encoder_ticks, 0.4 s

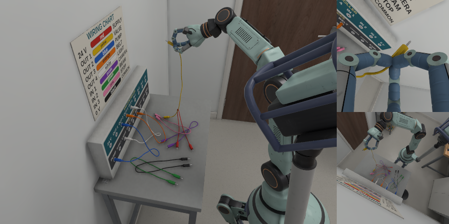R joints 42 -3 70 52 61 11, 540 -191 425, 86 8 -51, 32 -86 40, 1, tips 0 -9 133, 7 3 130, -6 6 135. Torso joints 89. Base. Camera 131 664 829, 35 -68 -64, -89 -45 -2
2524,2010,2844,2643,2747,2179,1,0,-9,133,7,3,130,-6,6,135,89,0,0,2048

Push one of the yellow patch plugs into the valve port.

2592,2085,2608,2725,2883,2205,0,0,-2,128,3,2,127,5,-3,125,89,0,0,2048
